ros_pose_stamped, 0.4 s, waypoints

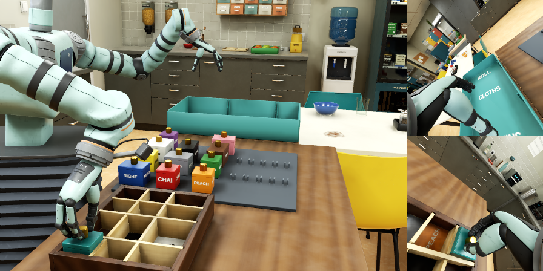R 237 -647 84, 3 4 -100, -65 -76 -5, 13, tips 12 24 106, 19 49 105, 4 50 105. L 565 242 240, 0 0 -100, -100 0 0, 81, tips 13 10 103, 18 -89 104, 3 -90 105. Base. Camera 357 -1286 438, 12 95 -28, 99 -12 1
right_pose: {position: {x: 0.2369, y: -0.6465, z: 0.0845}, orientation: {x: -0.938, y: 0.346, z: -0.007, w: 0.022}}
right_gripper: {position: 0.0133}
right_thumb: {thumb_x: 0.0116, thumb_y: 0.0237, thumb_z: 0.1055}
right_index: {index_x: 0.0187, index_y: 0.0490, index_z: 0.1051}
right_middle: {middle_x: 0.0040, middle_y: 0.0503, middle_z: 0.1049}
left_pose: {position: {x: 0.5649, y: 0.2417, z: 0.2404}, orientation: {x: 0.707, y: -0.707, z: -0.002, w: 0.000}}
left_gripper: {position: 0.0806}
left_thumb: {thumb_x: 0.0128, thumb_y: 0.0103, thumb_z: 0.1033}
left_index: {index_x: 0.0178, index_y: -0.0890, index_z: 0.1043}
left_middle: {middle_x: 0.0035, middle_y: -0.0895, middle_z: 0.1053}
base: {forward: 0.0000, left: 0.0000, turn_left: 0.000}

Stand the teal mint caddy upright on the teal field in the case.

right_pose: {position: {x: 0.2550, y: -0.6162, z: 0.1154}, orientation: {x: -0.939, y: 0.344, z: -0.007, w: 0.022}}
right_gripper: {position: 0.0250}
right_thumb: {thumb_x: 0.0120, thumb_y: 0.0172, thumb_z: 0.1045}
right_index: {index_x: 0.0186, index_y: 0.0574, index_z: 0.1050}
right_middle: {middle_x: 0.0040, middle_y: 0.0587, middle_z: 0.1048}
left_pose: {position: {x: 0.5648, y: 0.2416, z: 0.2405}, orientation: {x: 0.707, y: -0.707, z: -0.002, w: 0.001}}
base: {forward: 0.0001, left: 0.0001, turn_left: 0.000}
